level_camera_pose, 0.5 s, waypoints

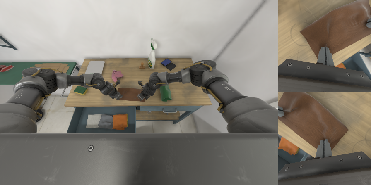R 16 703 381, -24 94 24, 70 0 71, 2. L -161 703 387, 24 94 24, 71 -1 -70, 3. Base. Head 0 59. Camera 1573, 0 86 52, 100 0 0
R504676345476594524570500571002 L460676347524594524571499430003 B500500500 E500500

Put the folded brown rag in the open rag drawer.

R504676345476594524570500571015 L459676347524594524571500430015
